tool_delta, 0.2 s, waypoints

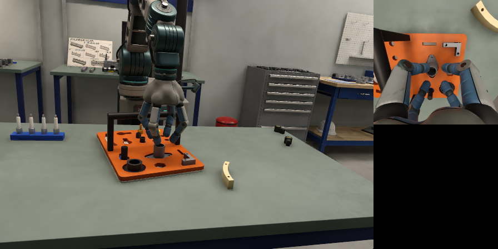R -46 263 749, 2 100 0, -31 1 -95, 45, tips 0 -32 157, 32 0 158, 0 32 157, -32 0 158. Base. Camera 347, 3 29 96, 100 -9 0

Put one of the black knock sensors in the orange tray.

R518484485501499488501t500500500i500500500m500500500r500500500 B500500500
